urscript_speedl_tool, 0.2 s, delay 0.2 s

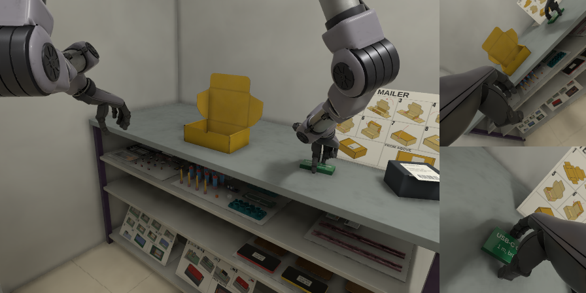R 357 391 921, 0 100 0, 52 0 85, 77, tips 15 1 125, 25 92 125, 5 93 126, -11 40 66, -27 37 59. L -308 254 833, -2 97 24, -66 17 -73, 40, tips 15 -20 124, 23 -74 125, 5 -75 126, -13 -75 122, -34 -75 109. Base. Camera 406, 1 34 94, 100 -3 0

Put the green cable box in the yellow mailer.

speedl(in_tool([0.000, 0.000, 0.000, 0.00, 0.00, 0.00]), a=5) # right
rq_move(85) # right
set_thumb([0.000, 0.007, 0.000]) # right
set_index([-0.002, -0.023, 0.000]) # right
set_middle([0.000, -0.020, 0.000]) # right
set_ring([0.000, 0.000, 0.000]) # right
set_little([0.000, 0.000, 0.000]) # right
speedl(in_tool([0.000, 0.000, 0.000, 0.00, 0.00, 0.00]), a=5) # left
rq_move(150) # left
set_thumb([0.000, 0.000, 0.000]) # left
set_index([0.000, 0.000, 0.000]) # left
set_middle([0.000, 0.000, 0.000]) # left
set_ring([0.000, 0.000, 0.000]) # left
set_little([0.000, 0.000, 0.000]) # left
set_base([0.000, 0.000, 0.00])
